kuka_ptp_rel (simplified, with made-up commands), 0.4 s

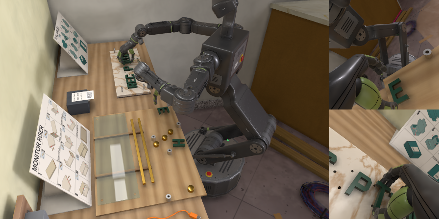R joints 86 1 -86 51 80 -54 8, 625 96 52, 0 0 -100, 72 69 0, 52, tips 15 13 124, 24 79 126, 7 80 125, -10 43 56, -22 42 51. L joints 78 103 -75 126 129 -103 -107, 180 371 90, -1 0 -100, 70 71 -1, 70, tips 15 -5 125, 24 -89 125, 6 -89 125, -10 -40 66, -21 -39 59. Torso joints 327. Base. Camera -381 1338 984, 38 -66 -65, -86 -51 1

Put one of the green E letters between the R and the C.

R: PTP_REL {A1 -0.62, A2 -0.18, A3 -0.08, A4 -0.38, A5 -0.32, A6 0.50, A7 -0.19}
R: GRIP(37.1)
L: PTP_REL {A1 0.06, A2 -0.13, A3 0.14, A4 -0.04, A5 0.12, A6 -0.09, A7 0.19}
L: GRIP(70.1)
